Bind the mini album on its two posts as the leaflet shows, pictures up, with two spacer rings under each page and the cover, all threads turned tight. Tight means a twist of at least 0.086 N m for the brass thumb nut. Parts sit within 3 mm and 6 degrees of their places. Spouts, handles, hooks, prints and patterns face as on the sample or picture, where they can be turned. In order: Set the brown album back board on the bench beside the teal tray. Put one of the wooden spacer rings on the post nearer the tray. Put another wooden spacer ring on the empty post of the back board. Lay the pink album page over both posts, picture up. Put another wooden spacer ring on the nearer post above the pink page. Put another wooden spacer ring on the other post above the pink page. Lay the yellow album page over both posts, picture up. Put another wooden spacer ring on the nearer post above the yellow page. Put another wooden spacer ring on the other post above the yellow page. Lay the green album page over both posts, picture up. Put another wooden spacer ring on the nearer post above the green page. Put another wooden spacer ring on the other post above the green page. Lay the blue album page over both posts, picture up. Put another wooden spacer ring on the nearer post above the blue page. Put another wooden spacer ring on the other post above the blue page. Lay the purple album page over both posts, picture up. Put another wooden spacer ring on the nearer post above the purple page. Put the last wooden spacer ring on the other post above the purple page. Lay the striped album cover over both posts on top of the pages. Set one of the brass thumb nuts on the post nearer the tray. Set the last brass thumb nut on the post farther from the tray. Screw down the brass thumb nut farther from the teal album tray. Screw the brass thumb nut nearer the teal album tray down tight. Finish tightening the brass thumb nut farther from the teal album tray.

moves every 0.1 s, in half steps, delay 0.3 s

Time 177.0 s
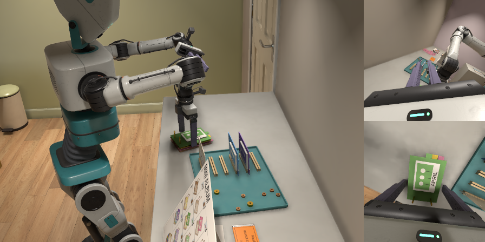C529 R493732622500600500538500408123e500627557 L514664652538520410423452457022e415663721

R558424477500508500460 L500500500
R572432469500510500460
R576442462500512500460
R580454452500514500460
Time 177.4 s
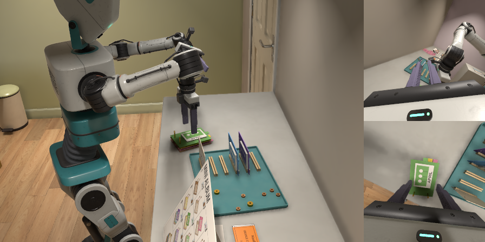C529 R497717621500600500537500407083e498619552 L514664652538520410423452457022e415663721

R581462448498514501472
R581470442498514501500e493496469
R580478436499516498500e493496467
R576486431499516498500
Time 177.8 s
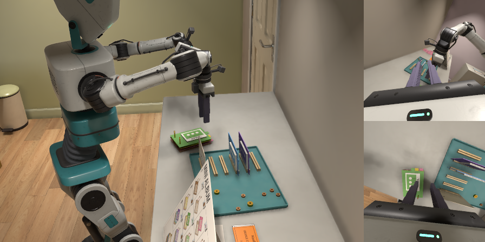C529 R514704612500600501528501404033e496617541 L514664652538520410423452457022e415663721

R572494425500516500500
R569504420500516500500
R564510417499516498500
R556516413498516499500
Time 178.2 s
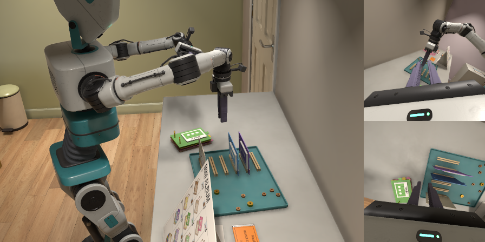C529 R531699598500600501517501401024e495617534 L514664652538520410423452457022e415663721

R552522412498516499500
R548528412499516498500
R541534411500514500500
R536538409500514500500
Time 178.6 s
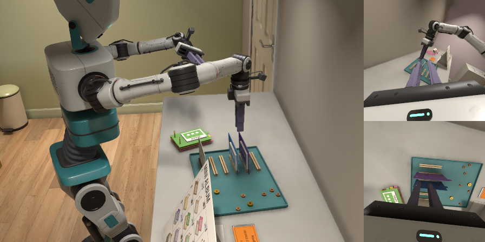C529 R545701580500600501505501400024e494622526 L514664652538520410423452457022e415663721

R531542410498514499500
R524548410498514499500
R519552412500514500500
R513556415500512500500
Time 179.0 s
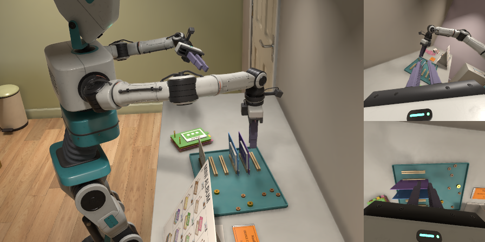C529 R555708560500600501494501400024e493628519 L514664652538520410423452457022e415663721

R511558420499510498500
R506556432499508498500
R501550446499508498500e496530485
R498538465e497524488
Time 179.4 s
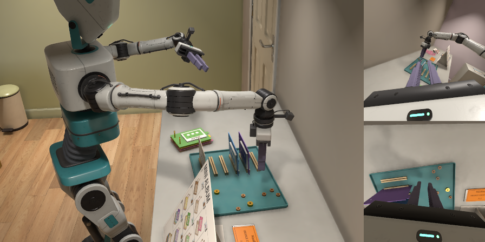C529 R559719541499600500483500401024e491634513 L514664652538520410423452457022e415663721

R499526484
R500512494
hold
R500500500
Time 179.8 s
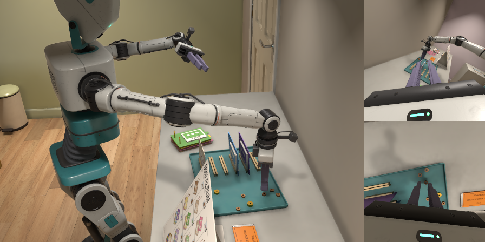C529 R559730529500600500478500402024e490640510 L514664652538520410423452457022e415663721

hold
R500502500
R500512500501502502500
R500522500
R500524500
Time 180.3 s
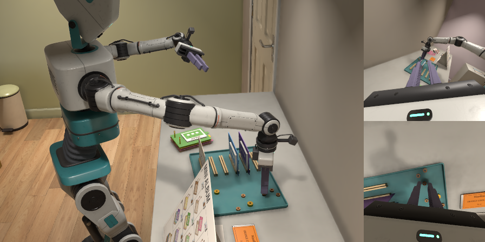C529 R559732528501600500478500402024e490641510 L514664652538520410423452457022e415663721

R500522500
hold
hold
hold
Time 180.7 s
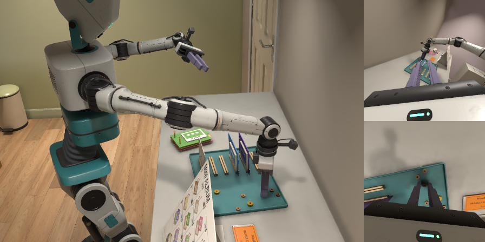C529 R559736528500600500477500403024e491643511 L514664652538520410423452457022e415663721

R500500500500500500476
hold
hold
hold
hold
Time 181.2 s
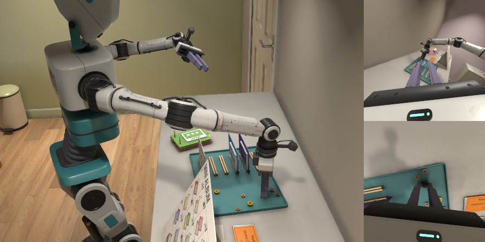C529 R559737528500600500477500403024e491644512 L514664652538520410423452457022e415663721

hold
R500492500
R500478500
R495464504
R484452511
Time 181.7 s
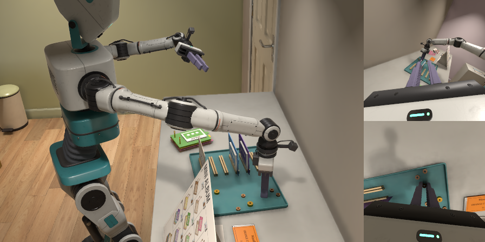C529 R559737528500600500477500403013e491644512 L514664652538520410423452457022e415663721

R470440519
R454432530
R445430541
R438434547
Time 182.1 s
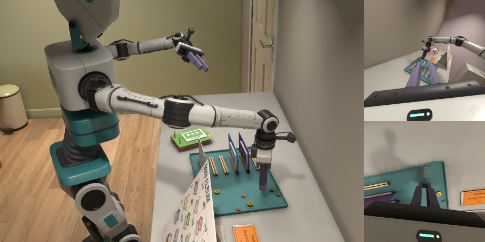C529 R557728529500600500477500403013e489640509 L514664652538520410423452457022e415663721

R436440552
R433444556
R430450561499498502500e487484489
R431456563e493482496
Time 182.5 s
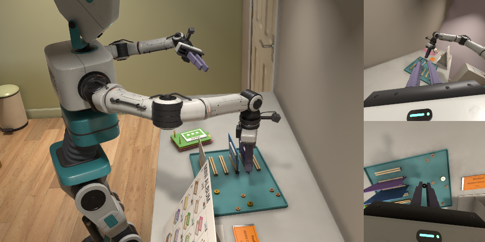C529 R545713538501600500477500403013e482635500 L514664652538520410423452457022e415663721

R430464568e498486501
R431470572e504484507
R430478574
R430484576
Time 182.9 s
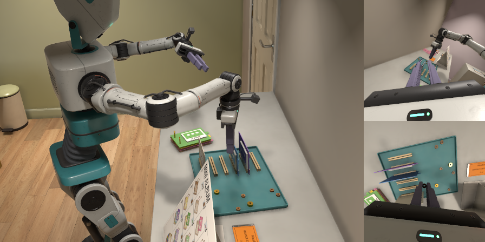C529 R530703552501600499478499402013e479632497 L514664652538520410423452457022e415663721

R433492579
R436500581502498501500
R436510581e528476548
R438516582
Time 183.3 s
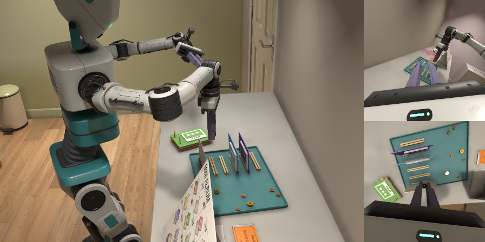C529 R515698568501600499478499402013e481628500 L514664652538520410423452457022e415663721

R442524583
R446534582
R452542578
R455550577e532500582
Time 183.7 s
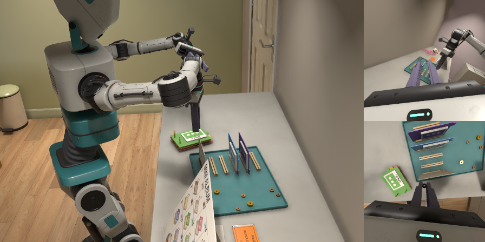C529 R501701586500600499479499402013e488624511 L514664652538520410423452457022e415663721

R461554567e525504582
R472552554502498499500
R483544536
R491534519
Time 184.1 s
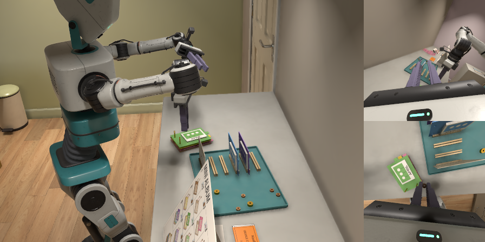C529 R490710603500600499479499402013e496623529 L514664652538520410423452457022e415663721

R496520509
R499508502
hold
hold
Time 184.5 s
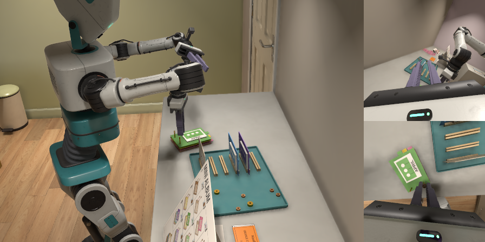C529 R486719610500600500480500402013e499626540 L514664652538520410423452457022e415663721

hold
R498500501
R494502502
R492504500
R494508500
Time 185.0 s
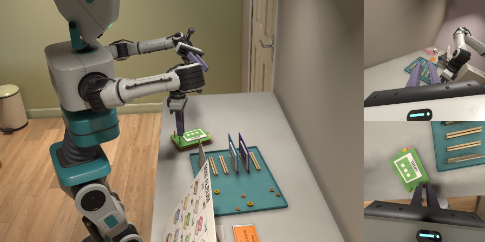C529 R486720610500600500480500402013e499626541 L514664652538520410423452457022e415663721

R496510501
R498510501
R498510501
R500510500
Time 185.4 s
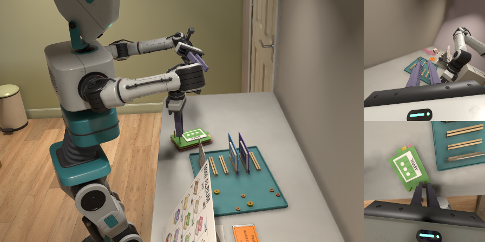C529 R485721610500600500480500402013e499627541 L514664652538520410423452457022e415663721

R500512500
R500512500
R500508500
hold
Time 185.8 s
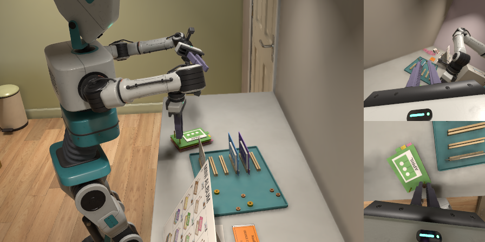C529 R485723610500600500480500402013e499628542 L514664652538520410423452457022e415663721

hold
R500504500
R500510500
R500516500
R500524500
